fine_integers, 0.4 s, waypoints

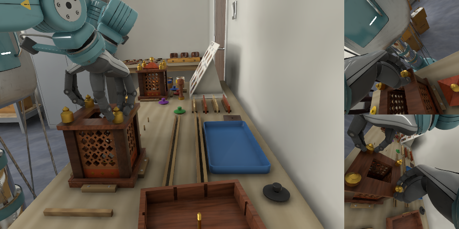R 429 -52 1001, 0 1 -100, 44 90 1, 22, tips 15 29 124, 25 66 125, 6 66 125. L 319 59 999, 0 0 -100, 97 24 0, 21, tips 19 -30 124, 25 -67 126, 5 -64 125. Base. Camera 590 -494 1153, -9 94 -34, 100 8 -5
42858,-5246,100117,-7010,-30614,-101,2160,1531,2909,12432,2457,6578,12510,578,6559,12523,31898,5894,99887,-19397,-24689,30,2088,1895,-2951,12410,2458,-6693,12575,542,-6384,12483,0,0,0

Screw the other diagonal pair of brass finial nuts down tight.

42627,-5217,103207,-6402,-30745,-112,3654,1531,2055,12431,2357,7202,12512,577,7236,12520,31904,5883,99875,-19410,-24682,27,3567,1538,-2142,12412,2360,-7256,12524,644,-7202,12479,-9,16,-1
